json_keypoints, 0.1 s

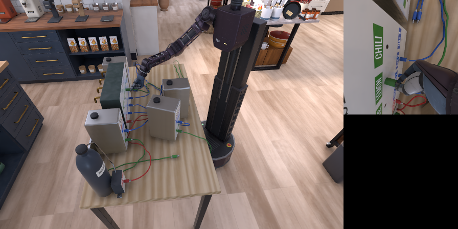R 639 -296 1037, 94 27 -22, -15 -24 -96, 0, tips 11 34 104, 13 48 107, 5 38 53, -9 35 47, -18 35 43. Base. Camera 1078 678 1830, -44 -54 -71, -77 64 0
{"arm": {"points": [526.7, -328.3, 1062.6, 640.8, -293.3, 1046.3, 637.7, -298.1, 1027.1], "thumb": [10.7, 33.9, 104.3], "index": [13.2, 48.3, 106.6], "middle": [5.0, 37.6, 52.9], "ring": [-8.6, 35.1, 47.2], "little": [-18.1, 34.7, 43.2]}, "base": [0.0, 0.0, 0.000]}

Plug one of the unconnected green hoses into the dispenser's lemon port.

{"arm": {"points": [527.2, -329.3, 1062.8, 641.3, -294.3, 1047.0, 638.2, -299.2, 1027.2], "thumb": [12.7, 35.9, 101.3], "index": [14.2, 42.3, 102.6], "middle": [5.0, 37.6, 56.9], "ring": [-8.6, 34.1, 52.2], "little": [-17.1, 32.7, 45.2]}, "base": [-0.1, 0.1, 0.000]}
